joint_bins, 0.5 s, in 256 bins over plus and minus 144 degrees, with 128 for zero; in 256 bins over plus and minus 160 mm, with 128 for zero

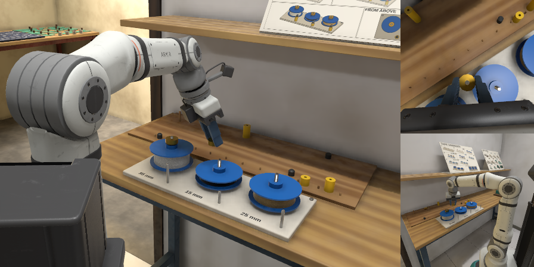R joints 26 -7 105 -17 65 47, 421 -238 87, 16 -37 -92, -93 -38 -1, 29. Torso joints 121. Base. Camera -397 -123 438, 92 -9 -38, -9 -100 3

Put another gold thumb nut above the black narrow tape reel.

133 122 134 130 127 122 46 128 128 128 128
